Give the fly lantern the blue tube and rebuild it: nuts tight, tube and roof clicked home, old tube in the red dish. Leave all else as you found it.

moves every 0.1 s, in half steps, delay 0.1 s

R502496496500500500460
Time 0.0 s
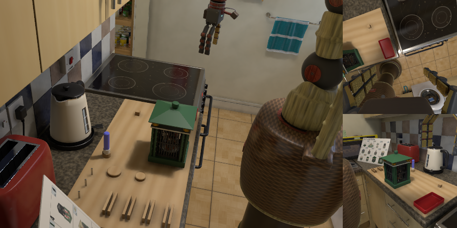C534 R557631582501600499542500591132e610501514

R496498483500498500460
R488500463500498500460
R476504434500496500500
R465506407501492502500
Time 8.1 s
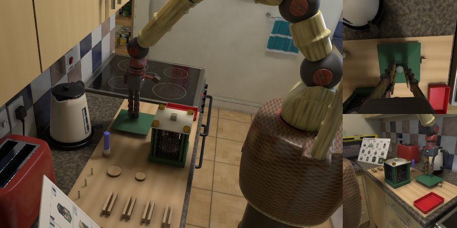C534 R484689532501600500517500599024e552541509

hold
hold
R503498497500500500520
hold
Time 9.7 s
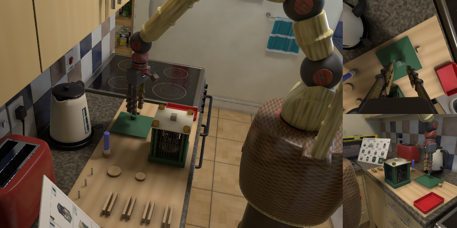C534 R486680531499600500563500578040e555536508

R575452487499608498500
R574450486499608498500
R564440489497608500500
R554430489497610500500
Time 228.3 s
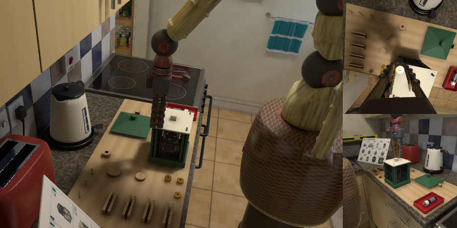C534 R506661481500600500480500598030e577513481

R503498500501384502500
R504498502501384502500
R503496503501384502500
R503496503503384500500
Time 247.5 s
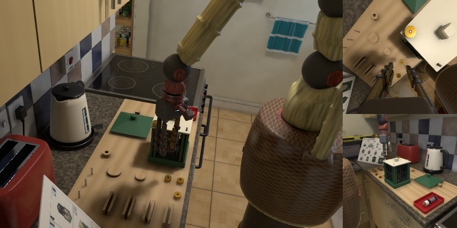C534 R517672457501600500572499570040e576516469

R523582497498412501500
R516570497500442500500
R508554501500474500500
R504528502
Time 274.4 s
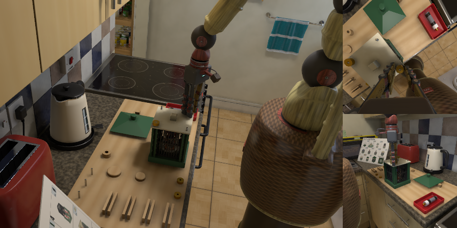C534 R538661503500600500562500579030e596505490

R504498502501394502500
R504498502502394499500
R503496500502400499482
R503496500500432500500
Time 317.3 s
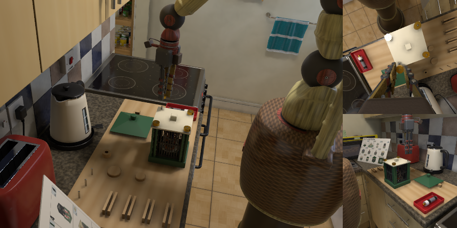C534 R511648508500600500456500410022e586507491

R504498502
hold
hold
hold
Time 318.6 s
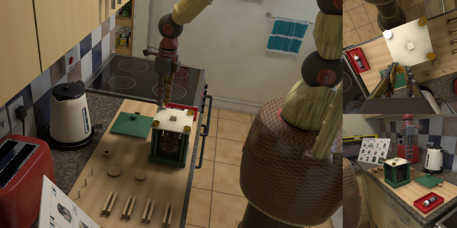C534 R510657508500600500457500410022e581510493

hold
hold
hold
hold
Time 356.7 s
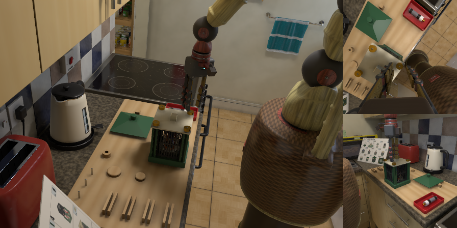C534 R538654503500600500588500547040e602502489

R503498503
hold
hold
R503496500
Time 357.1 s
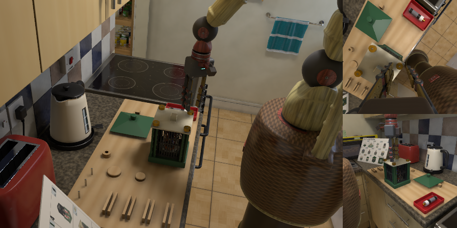C534 R538654504500600500588500547040e601502489

R503498500
R503510503
R503524503
R503532503
R503530503
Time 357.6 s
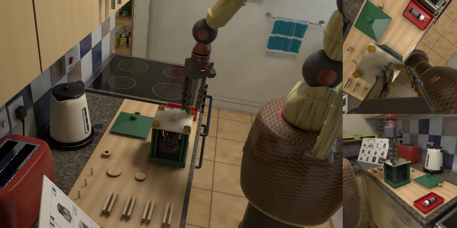C534 R538657504500600500588500547040e599503490

R504518502
hold
hold
R503496500501500502472
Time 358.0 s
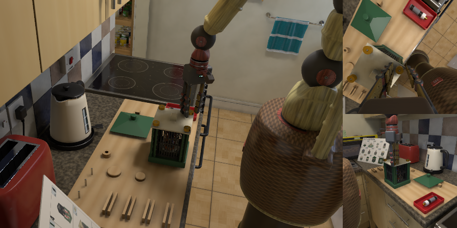C534 R538662504500600500588500547040e596505490

hold
hold
hold
hold
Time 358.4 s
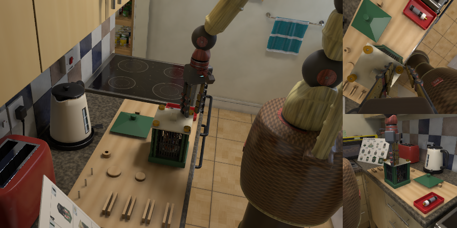C534 R538661504500600500588500547040e596505490

hold
hold
hold
hold
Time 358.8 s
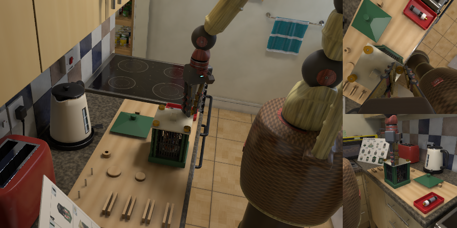C534 R538661504500600500588500547023e596505490

hold
hold
hold
hold
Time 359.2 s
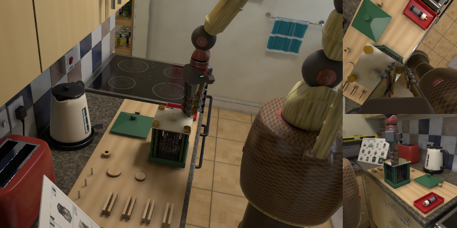C534 R538661504500600500588500547022e596505490

hold
R504498502500546500500
R504498502499592498500
R503498503498616501500
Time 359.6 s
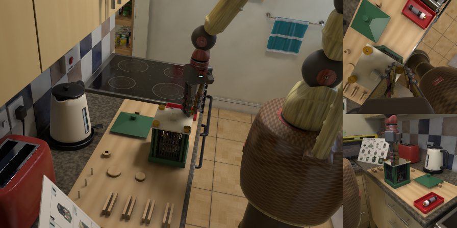C534 R538661504500600500593500537022e596505490

R502498506498618501500
R504498505498620501500
R503496503500618500500
R503498503500618500500
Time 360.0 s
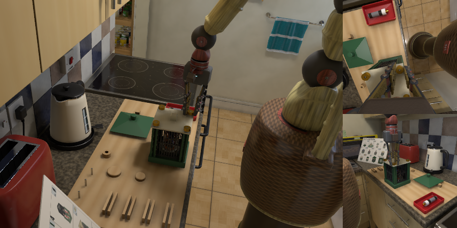C534 R538661503500600499591500458022e596505491

R504498505500618500500
R504498505500620500500
R501496504500612500500
R504496505501574502500
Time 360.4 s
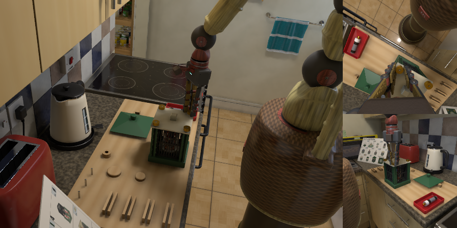C534 R538661503500600499530499405022e595505491

hold
hold
hold
R504498505502500499514
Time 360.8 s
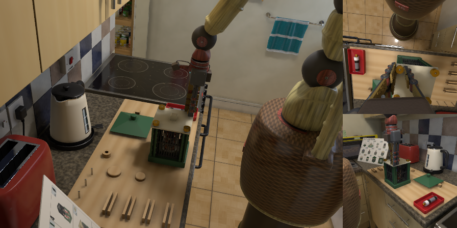C534 R538661503499600500498500400022e596505490

hold
hold
hold
hold
R502496499500500500500
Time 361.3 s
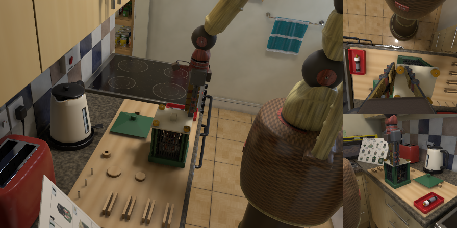C534 R538662504500600500498500400031e596505491

hold
hold
hold
hold
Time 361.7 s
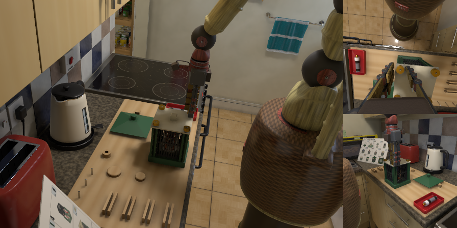C534 R538661504500600500498500400036e596505490

hold
R504480502500484500508
R503464503500464500500
R490448513500436500500
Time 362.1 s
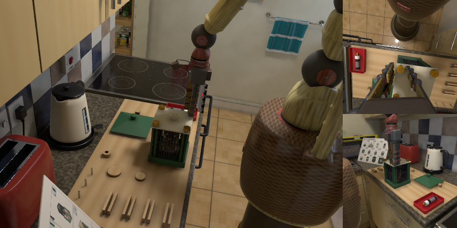C534 R538659504500600500506500400036e597505490

R474446524500414500500
R446462545500398500500
R424488562502392499500
R412500573502390499500
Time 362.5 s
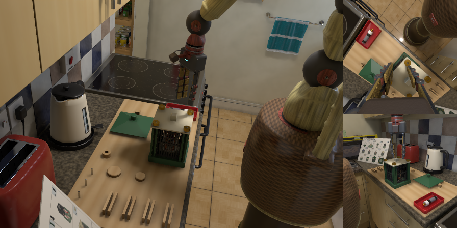C534 R530651510500600500564500423044e599503491

R414504571503390500500
R423516561501388502500
R436536548501388502500
R444562533501388502500
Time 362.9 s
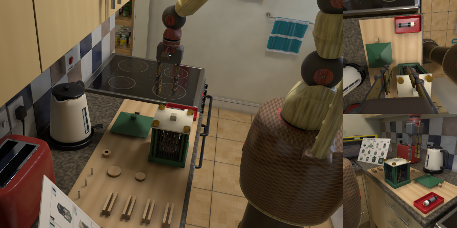C534 R512654524501600499600499492044e584509499

R444580523503390503500
R440586518503390503500
R434580518503390503500
R429568517501394502500
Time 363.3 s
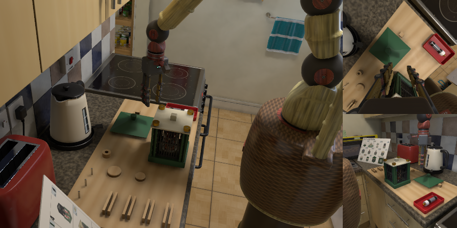C534 R499671529501600500576499565044e568522505

R429554515500404503500
R442538512500426503500
R462524508501448504500
R484508503501472504500
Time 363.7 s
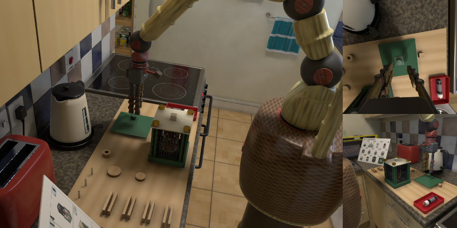C534 R485682532501600499524500597044e555536509

hold
R503496500501500502500
hold
R501498502
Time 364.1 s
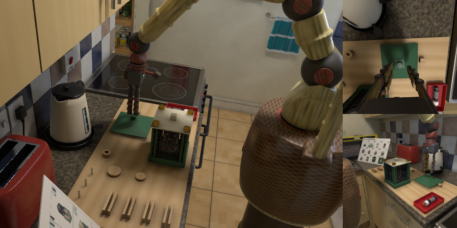C534 R484683532500600500516500599044e554537509

hold
hold
hold
R503510500
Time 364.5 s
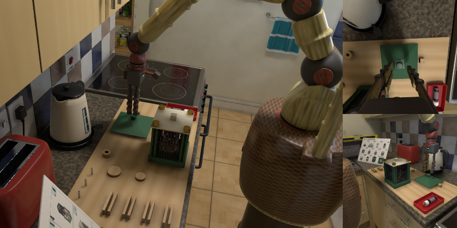C534 R483683532500600500516500599044e554538509

R501526502500502500500
R501536502
R501534502
R503518500
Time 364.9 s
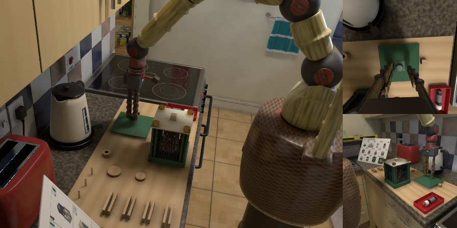C534 R483689532500600500517500598044e552541509

R503504500
hold
R504496502500500500468
hold
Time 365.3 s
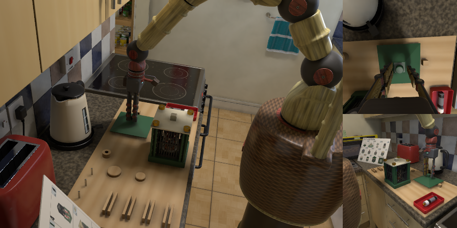C534 R483691532500600500517500599044e551543510

hold
R503496500
hold
hold
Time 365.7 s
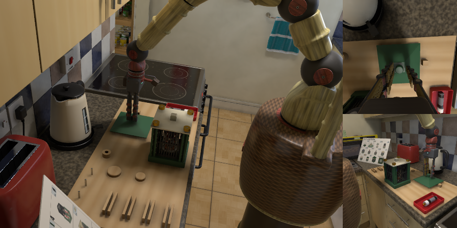C534 R483691533500600500517500598034e551543510

hold
hold
hold
hold
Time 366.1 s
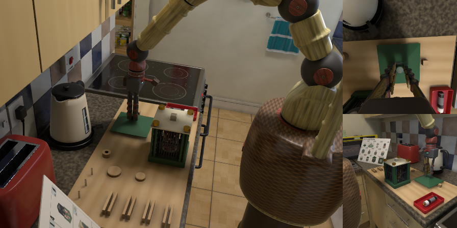C534 R483691532500600500517500599024e551543510

hold
hold
R504474502
R508448506
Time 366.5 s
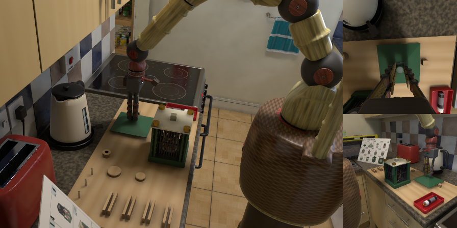C534 R483690532500600500517500599024e551543510

R528426524498498501500
R554422541
R573420541
R583420528
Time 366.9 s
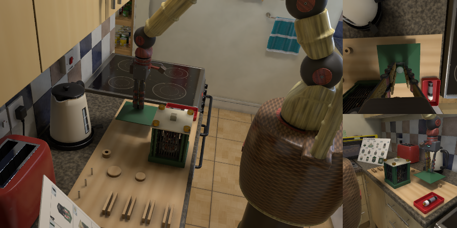C534 R490677538499600499516501599024e558533511

R586420507502500499500
R586418491
R584416485
R583414484
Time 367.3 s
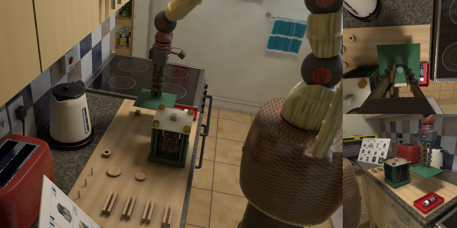C534 R507660539499600500516500599024e574518508

R578412482
R574414473
R556432446
R536454415
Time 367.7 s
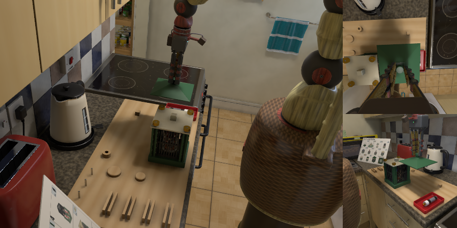C534 R523643534499600500516500599024e593505501

R513480393
R498498388
R495506406
R496504433
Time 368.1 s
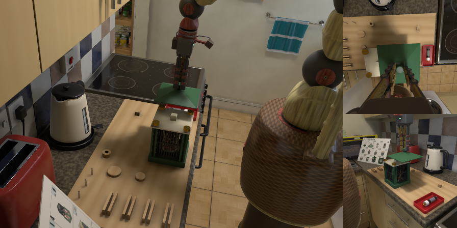C534 R525640513500600501516499599024e600501492

R500500466
hold
R503494500
hold
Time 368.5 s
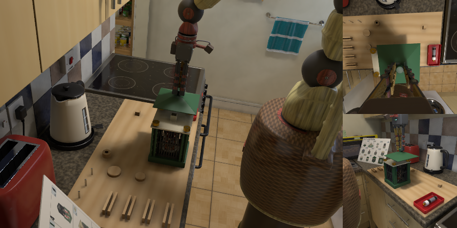C534 R525641506500600500516500599024e601501489

R502496499
hold
hold
hold
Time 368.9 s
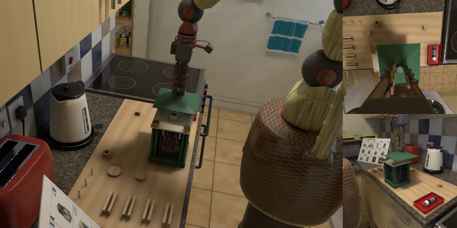C534 R524641506500600500516500599024e600501489

hold
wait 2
R499496480
R497496459
R494496443
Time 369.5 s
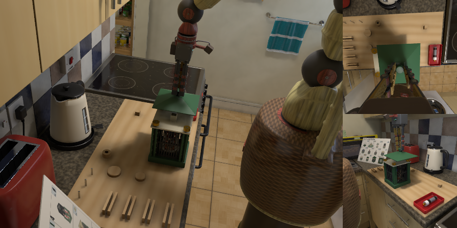C534 R524641504500600500516500599024e600501488

R494496440
R497502456
R501512479
R502518496497500500500
